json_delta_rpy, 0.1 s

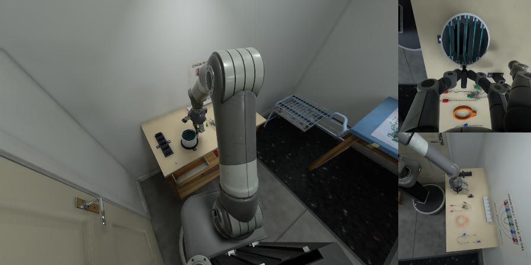R 584 2 109, 6 0 -100, 95 30 6, 7, tips 0 -17 175, 30 103 172, 0 14 178, -30 103 172. Camera 14 138 777, 62 -16 -77, -25 -97 0

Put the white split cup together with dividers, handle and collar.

{"arm": {"position": {"x": -0.3, "y": 0.2, "z": -2.4}, "grip": 0.00, "thumb": {"thumb_x": 0.0, "thumb_y": 1.2, "thumb_z": -0.6}, "ring": {"ring_x": 0.0, "ring_y": -1.2, "ring_z": 1.1}}}
